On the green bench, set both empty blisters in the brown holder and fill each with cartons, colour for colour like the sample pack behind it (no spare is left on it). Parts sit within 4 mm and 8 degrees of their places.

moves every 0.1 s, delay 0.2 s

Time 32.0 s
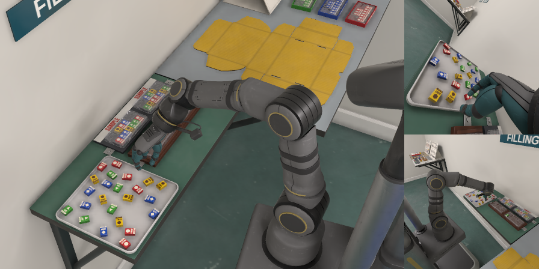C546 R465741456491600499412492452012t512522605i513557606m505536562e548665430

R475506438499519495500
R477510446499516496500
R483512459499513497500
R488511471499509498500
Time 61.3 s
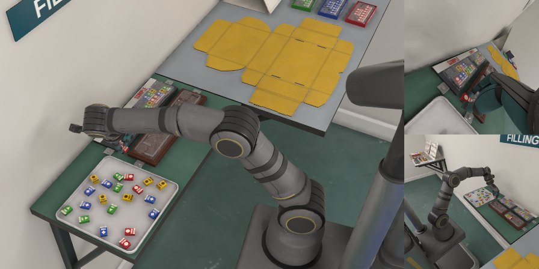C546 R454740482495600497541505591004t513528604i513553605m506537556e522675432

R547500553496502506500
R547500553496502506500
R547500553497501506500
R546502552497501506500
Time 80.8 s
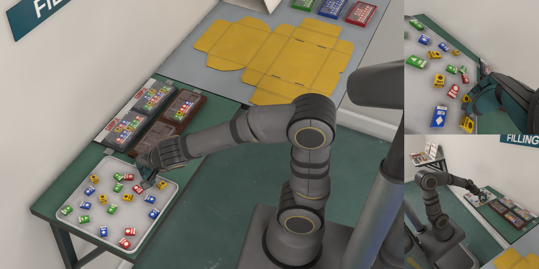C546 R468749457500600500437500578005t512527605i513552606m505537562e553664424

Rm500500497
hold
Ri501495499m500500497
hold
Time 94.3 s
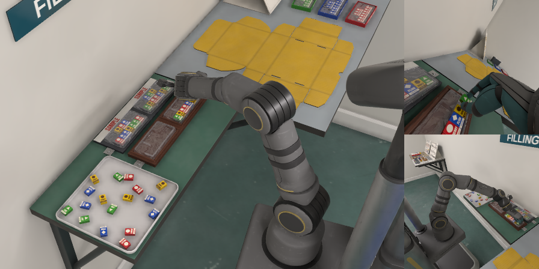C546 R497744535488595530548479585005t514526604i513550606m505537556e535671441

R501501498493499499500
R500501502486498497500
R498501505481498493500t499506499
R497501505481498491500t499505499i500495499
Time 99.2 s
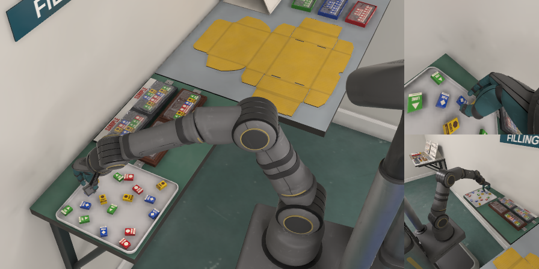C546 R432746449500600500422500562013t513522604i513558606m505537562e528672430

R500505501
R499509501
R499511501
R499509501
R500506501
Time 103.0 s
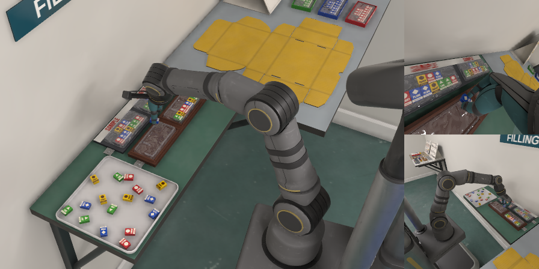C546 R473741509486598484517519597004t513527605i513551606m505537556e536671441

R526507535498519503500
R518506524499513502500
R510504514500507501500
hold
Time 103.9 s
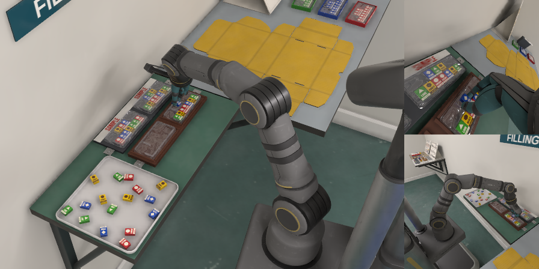C546 R484743525478596486542522588004t513527605i513551606m505537556e534674447

hold
R499500499
hold
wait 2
R500501500502500499500
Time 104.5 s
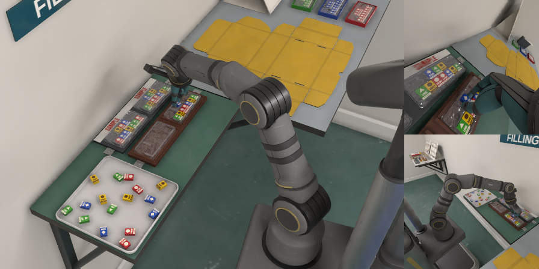C546 R484743524478596486542522588004t513527605i513551606m505537556e534674447

R499502500504500499500
R499503500
R500504500
R502503499
R503502499500500499500
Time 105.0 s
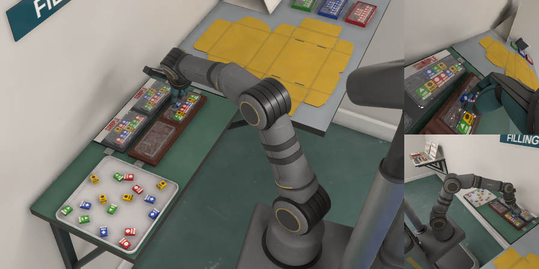C546 R484744524478597489542519589004t513527605i513551606m505537556e534673447

R502502499499500498500
R499503500498500497500
R498503499
R498502498499500498500t500504499i501494498
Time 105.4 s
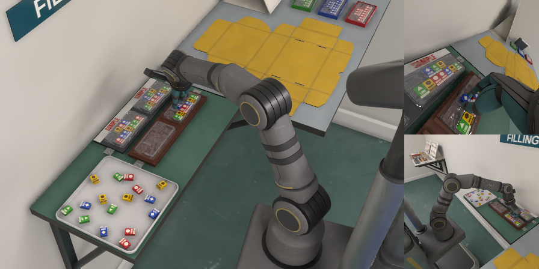C546 R485745524480597489543519588004t513527605i513551606m505537556e534674447

Rt500501500i500498500
Rt500499500i500501500
Rt500499500i500501500
Rt500498500i500502500
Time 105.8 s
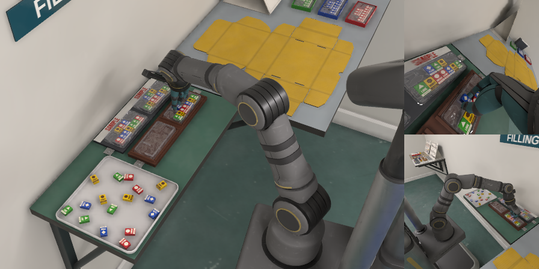C546 R484746524482598488543519588005t513526605i513552606m505537556e533674447

Rt500497500i500502500
Rt500494500i500506499m500500501
Rt500493500i500504499m500499503
R499500500m500500504
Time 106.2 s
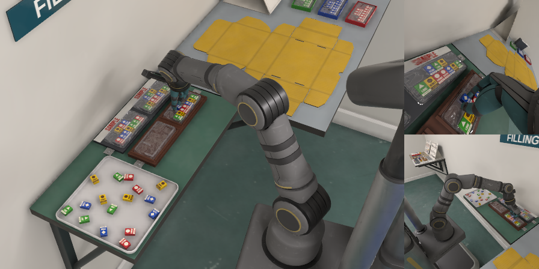C546 R484746523482598488543519588008t513525605i513554606m505537556e533674447

Rt500499500m500500504
Rt500502500m500500502
Ri500499500m500500502
hold
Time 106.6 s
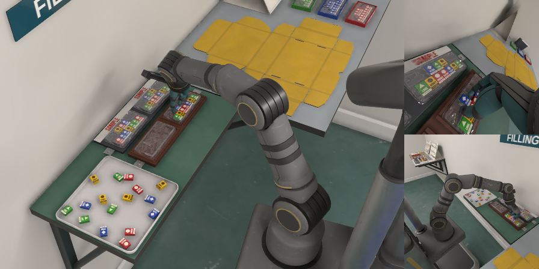C546 R484746523482598488543519588014t513520605i513558605m505536561e533674447

hold
R500494500m500500501
R499488499
R496486493501500499500
R490489484501501498500
R481492469502503497500
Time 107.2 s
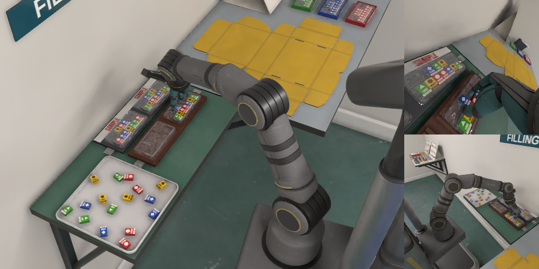C546 R484743523482598488543519588013t513521605i513557605m505536562e533674446

R473494456502505496500
R466496444502506495500
R461498436503507494500
R459500432503507494500
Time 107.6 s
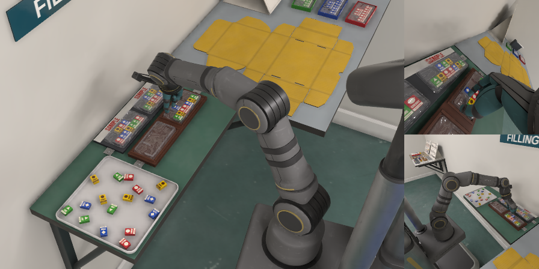C546 R477741512485598491547515587013t513521605i513557605m505536562e531672441

R458500431503507494500
R458500431502507494500
R458501432502507493500
R462506438502507494500
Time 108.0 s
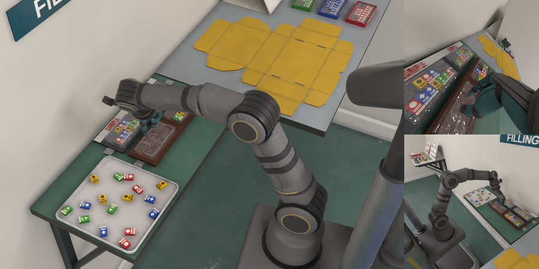C546 R464740488491600496555508583013t513521605i513557605m505536562e524675434

R467512446502506495500e468524490
R476514459501505496500
R483513472500503497500
R491508485
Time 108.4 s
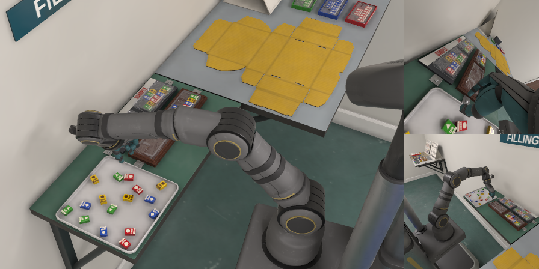C546 R451743466498600500562501578013t513521605i513557605m505536562e513683430

hold
hold
hold
hold
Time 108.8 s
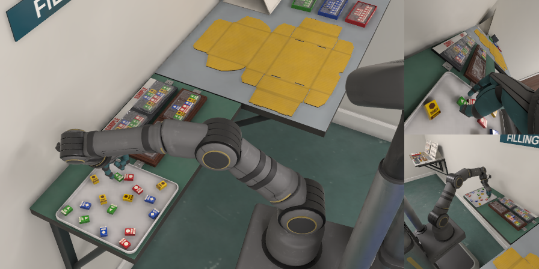C546 R448746461500600500563500577013t513521605i513557605m505536562e510685429

hold
hold
hold
R500499502
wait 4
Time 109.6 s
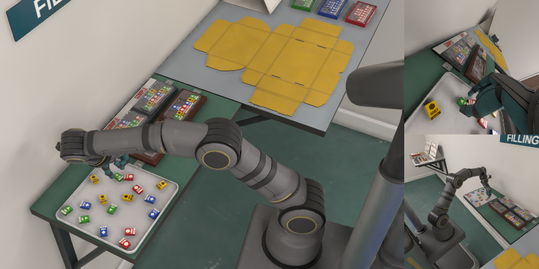C546 R448745461500600500564500577013t513521605i513557605m505536562e510685429

R501505500
R501510499501500500500
R500512499
R500510500
hold
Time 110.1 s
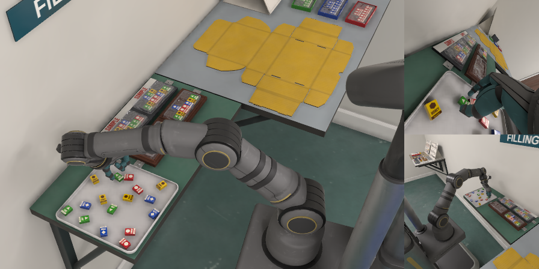C546 R448748461500600500563500577013t513521605i513557605m505536562e510685429

hold
hold
Rt500503500i500498500
R500500500t500505500i500495500
Rt500505500
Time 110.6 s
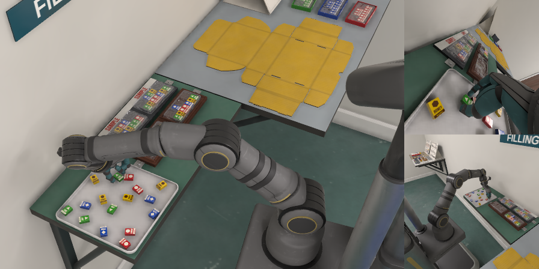C546 R448749461500600501564500577012t513522605i513557605m505536562e510686429

Rt500505500i500495500
Rt500505500i500495500
Rt500504499i500496499
Rt500505498i501495498m500500498
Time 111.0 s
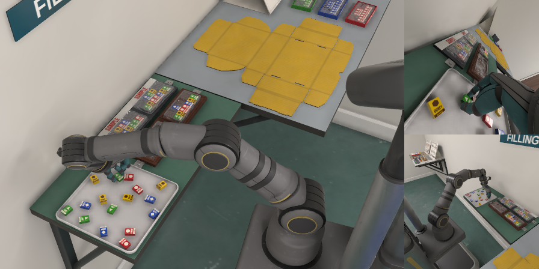C546 R448749461500600501563500577005t513526605i513552606m505536562e510686429

Rm500500497
Rt500508498i501493498
Rm500500497
hold
hold
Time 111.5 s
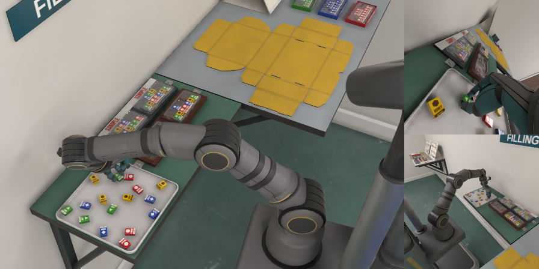C546 R448750461500600501563500577004t513527605i513551605m505537559e510686429

R500493501m500500498
R501486502
R504481507
R509480515500499501500
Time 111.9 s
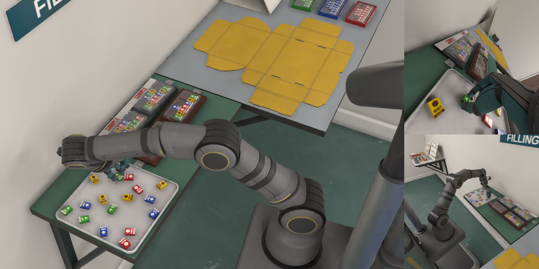C546 R448748461500600501563500577004t513527605i513551605m505537557e510685429

R516482528499498503500
R523484540499496504500
R530490551499495504500
R534495558499494505500
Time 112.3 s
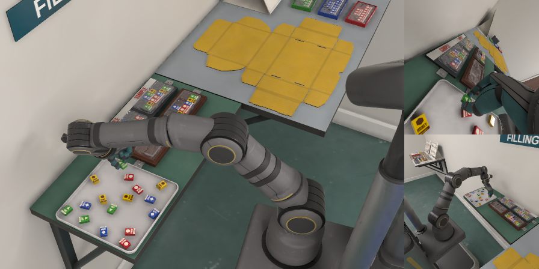C546 R453741469497600500562502579004t513527605i513551605m505537557e516680431

R537498561499494505500
R537499562499494505500
R537499562499494505500
R537499562499494506500
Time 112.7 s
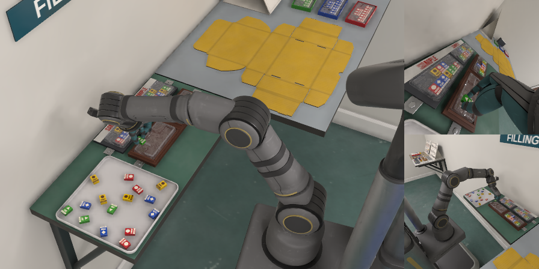C546 R464740490492600498556507583004t512527605i513551605m505537557e525674435

R537500562499494506500
R537501561499494506500
R533504556499495505500
R529506549499496504500
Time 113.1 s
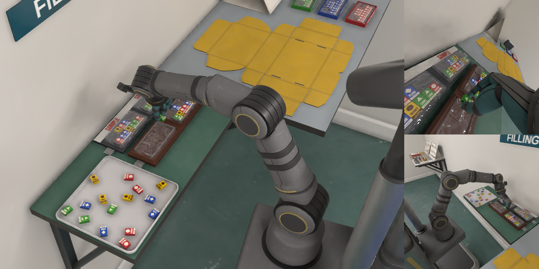C546 R477740512485599495549512587004t512527605i513551605m505537557e531672441

R522507538500497503500
R515506526500497502500
R508504514
hold
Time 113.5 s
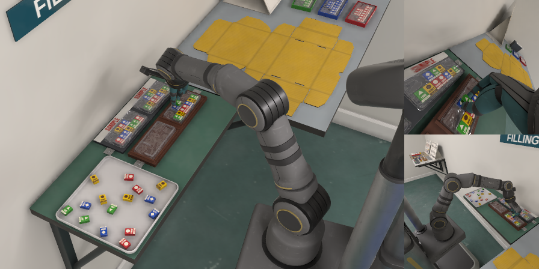C546 R485742527481598493544515588004t512527605i513551605m505537557e533674446

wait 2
R500499500
Rt502507498m500500499
hold
R499500499
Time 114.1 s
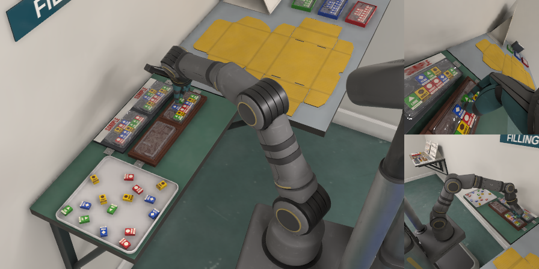C546 R486743528481598493543515589004t512527605i513551605m505537557e533674447

hold
hold
hold
R500502500501499501500
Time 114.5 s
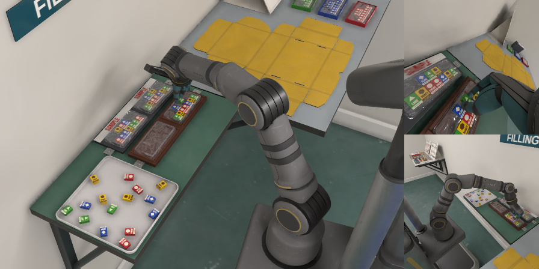C546 R486743528481598493543515589004t514527605i513551605m505537556e533674447

R500504501501498501500
R500505501
R500505501
R501504499
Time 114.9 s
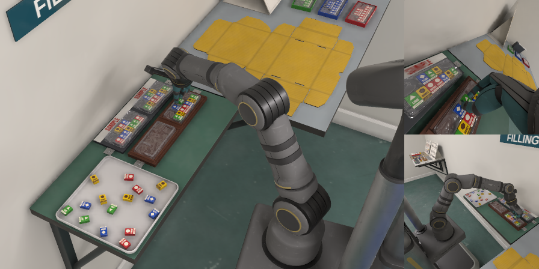C546 R486744528480598493542515590004t514527605i513551605m505537556e533674447

R502502498
R501501499500500498500
R500502500499500497500
R498502499498500497500
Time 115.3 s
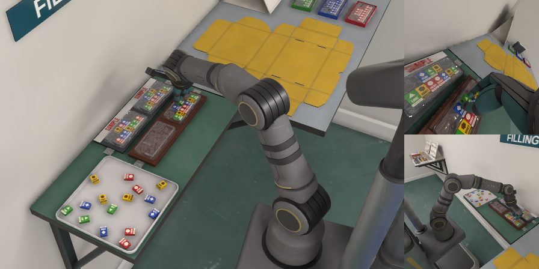C546 R486745528481598493542514590004t514527605i513551605m505537556e533674447

R498501498t500505499i501495499
Rt500502500i500498500
Rt500499500i500501500
Rt500499500
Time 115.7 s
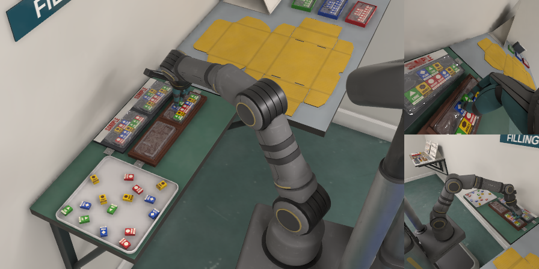C546 R486746527483598492542515589005t514527605i513552606m505537556e532674447

Rt500498500i500501500
Rt500497500i500502500
Rt500496500i500504500
hold
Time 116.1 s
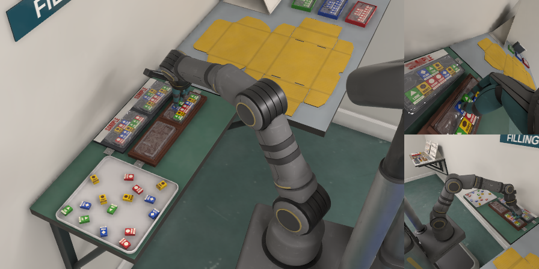C546 R486746527483598492542515589008t513525605i513554606m505537556e532674447

Rm500499503
Rm500500504
Rm500500504
Rm500501503
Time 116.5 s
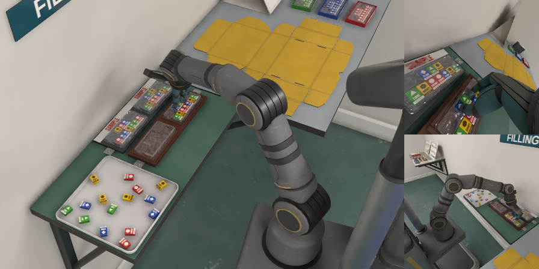C546 R486746527483598492542515589012t513522605i513557606m506536558e532674447

Rm500500502
Rm500500502
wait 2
R500494500
R499488499
